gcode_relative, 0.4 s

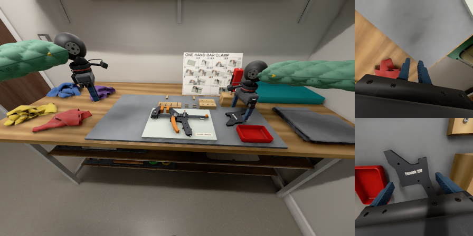R 681 -298 62, 0 0 -100, 98 20 0, 108. L 624 421 155, 0 0 -100, -87 -50 0, 21. Base. Head 3 38. Camera 145 6 433, 78 4 -63, 5 -100 0

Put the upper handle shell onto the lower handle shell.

T1 G91 G1 X0.1 Y-1.2 Z-0.3
T2 G91 G1 X0.1 Y-0.5 Z0.1
